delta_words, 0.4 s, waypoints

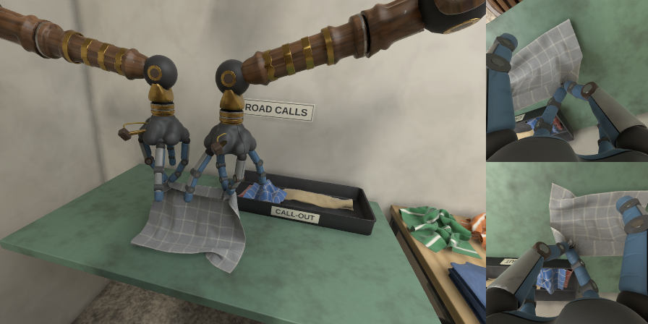R -22 307 590, 0 100 -1, -54 1 84, 0, tips 0 -8 179, 115 0 177, 0 11 180, -115 0 177. L -204 306 639, 0 100 0, -99 0 -12, 0, tips 0 6 179, 116 0 177, 1 -14 180, -115 0 177. Base. Camera 485, 2 36 93, 100 -6 0

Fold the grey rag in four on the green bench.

R right 11 down 22 away 45 tipaway 0 open 1t500512493i501500500m500483490r500500500 L right 12 down 22 away 44 tipaway 0 close 1t500489493i500500500m499517490r500500500 B500500500
